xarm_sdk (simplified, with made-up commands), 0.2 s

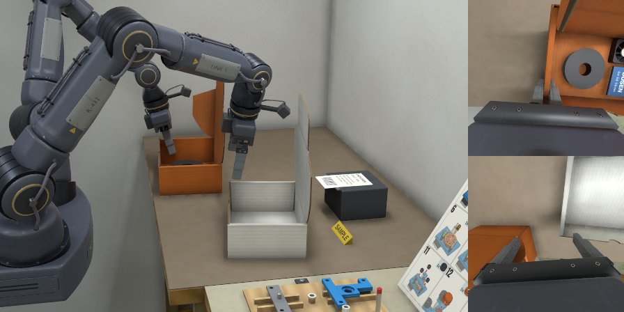R 514 10 971, -12 25 -96, -10 -97 -24, 110. L 398 347 896, 26 -2 -96, -8 -100 0, 9. Base. Camera 249 -1378 1459, 18 93 -32, 98 -19 0
right.set_servo_cartesian([514.3, 9.6, 970.9, -166.0, 8.1, -4.1])
right.set_gripper_position(850)
left.set_servo_cartesian([397.5, 347.3, 896.0, -179.9, -15.3, -4.4])
left.set_gripper_position(71)
base.move(0.0, 0.0, 0.0)

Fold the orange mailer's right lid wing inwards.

right.set_servo_cartesian([513.9, 16.0, 972.2, -165.9, 7.7, -4.3])
left.set_servo_cartesian([397.8, 347.5, 895.1, -179.9, -15.1, -4.2])
left.set_gripper_position(60)
